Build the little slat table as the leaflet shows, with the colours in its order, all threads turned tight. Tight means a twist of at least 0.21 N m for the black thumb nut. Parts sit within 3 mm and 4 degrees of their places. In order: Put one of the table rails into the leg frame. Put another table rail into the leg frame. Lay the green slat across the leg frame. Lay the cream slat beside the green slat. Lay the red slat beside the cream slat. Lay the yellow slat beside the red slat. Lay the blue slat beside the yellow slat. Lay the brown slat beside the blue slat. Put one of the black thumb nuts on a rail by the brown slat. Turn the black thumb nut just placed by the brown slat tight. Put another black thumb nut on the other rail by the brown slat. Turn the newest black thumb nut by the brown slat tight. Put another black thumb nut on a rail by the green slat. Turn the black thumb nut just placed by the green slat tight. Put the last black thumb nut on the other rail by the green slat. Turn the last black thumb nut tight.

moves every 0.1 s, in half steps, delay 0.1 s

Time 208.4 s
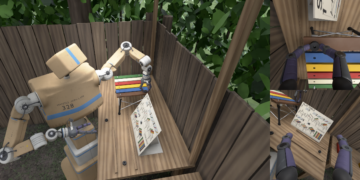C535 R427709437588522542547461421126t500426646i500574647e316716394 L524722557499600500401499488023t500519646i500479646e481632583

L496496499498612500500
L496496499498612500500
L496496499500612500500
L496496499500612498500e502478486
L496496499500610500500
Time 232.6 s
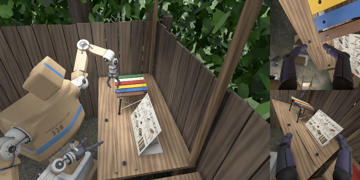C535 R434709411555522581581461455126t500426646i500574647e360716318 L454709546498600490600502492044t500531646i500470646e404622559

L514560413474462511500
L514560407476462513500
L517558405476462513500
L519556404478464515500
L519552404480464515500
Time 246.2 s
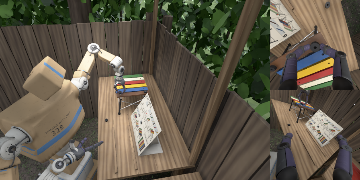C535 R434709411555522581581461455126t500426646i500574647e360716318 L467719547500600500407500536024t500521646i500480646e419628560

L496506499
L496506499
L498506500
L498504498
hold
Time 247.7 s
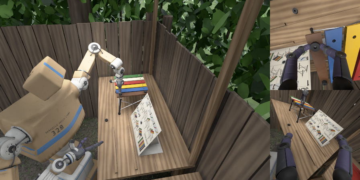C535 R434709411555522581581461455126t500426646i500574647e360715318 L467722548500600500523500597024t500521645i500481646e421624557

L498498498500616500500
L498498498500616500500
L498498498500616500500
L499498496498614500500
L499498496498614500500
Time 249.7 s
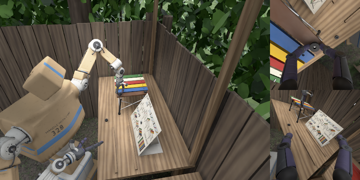C535 R434709411555522581581461455126t500426646i500574647e360715318 L467722547500600500445500416024t500520645i500479646e426612545

Lt500497499i500505499
L496494497498500500500t500501500i500499500
L496492499498492500500t500503500i500497500
L498494500500452500500t500504500i500498500
L498496500500410500500
L498496500500386500500i500499500
L496496499500380500500e494510511
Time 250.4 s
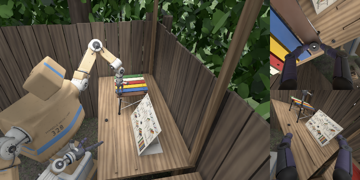C535 R434709411555522581581461455126t500426646i500574647e360715318 L467722547500600499484499401032t500524645i500475647e424613548

L498496500500380500500t500501500
L498496500500380500500t500502501i500499500
L498496500500382500500
L496498499500382502500
L498498498500380502500t500501500
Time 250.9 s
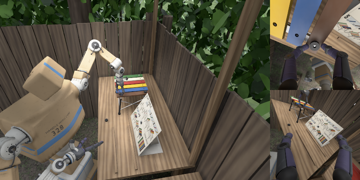C535 R434709411555522581581461455126t500426646i500574647e360716318 L467722547500600499579499439035t500526646i500474647e422617551

L498496498502382500500
L496496497502382500500
L496496499500382500500
L498498500500382500500
L498498500500380500500e501512508
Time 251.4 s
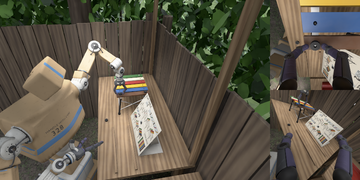C535 R434709411555522581581461455126t500426646i500574647e360716318 L467722547500600500592500540036t500527646i500474647e421621555

L496498497500380502500
L496496497500382502500
L496496499500382500500
L498496500500380500500
L498498500500378500500
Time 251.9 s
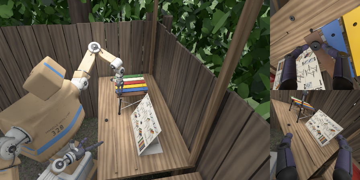C535 R434709411555522581581461455126t500426646i500574647e360716318 L467722547500600500510500600036t500527646i500474647e420625558

L498498498500380500500
L496496497500380500500
L496496499500380500500
L498496500500380500500
L498498500500380500500
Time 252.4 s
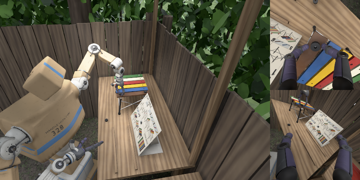C535 R434709411555522581581461455126t500426646i500574647e360715318 L467722547500600500417500556036t500527646i500474647e419629561

L498498498500380500500e501510504
L496496499500382500500
L496496497500382500500
L496496497500390500500
L498498500500430500500
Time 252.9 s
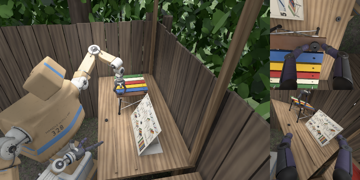C535 R434709411555522581581461455126t500426646i500574647e360716318 L467722547500600500411500455036t500527646i500474647e419633562

L498496500500472500500
hold
hold
L496498499t500495500i500505500
hold
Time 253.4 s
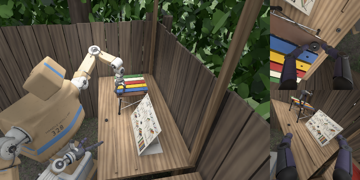C535 R434709411555522581581461455126t500426646i500574647e360716318 L467722547500600500423500437034t500525646i500475647e419633563

Lt500496500i500505500
Lt500496500i500501500
Lt500495500
Lt500497499i500506498
Lt500494497i500514495
Lt500489495i500521492
L498496498500508500500t500488496
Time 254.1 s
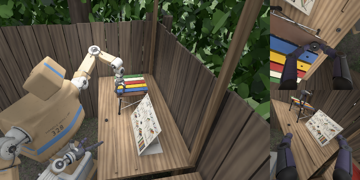C535 R434709411555522581581461455126t500426646i500574647e360716318 L467722547500600500423500437024t500520645i500479646e419633563

L496496497500544500500t500488496
L496496497500584500500
L496496497500608500500
L498496498500612500500
L498496498500610498500
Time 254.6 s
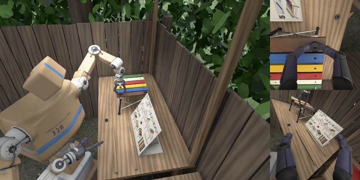C535 R434709411555522581581461455126t500426646i500574647e360716318 L467722547499600500400499501024t500520645i500480646e419631562

L498496498498612498500
L498496498500610500500
L498496498500610500500e506480489
L498496498500610498500
L498496498500610498500
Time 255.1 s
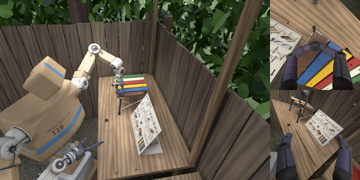C535 R434709411555522581581461455126t500426646i500574647e360715318 L467722547500600500447500585024t500521646i500480646e420627559

L498496498500612500500
L498496498500610500500
L498496498500612500500
L498496498500612498500
L498496498498614498500
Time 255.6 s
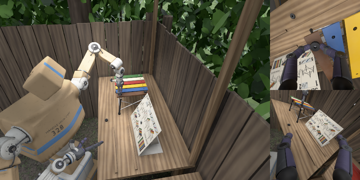C535 R434709411555522581581461455126t500426646i500574647e360716318 L467722548500600500542500591024t500521646i500481646e421623557

L498496498498610500500
L499496496500612500500t500487495i500517494
L499496496500614498500e508480483
L499496496500612498500
L497496496500610498500
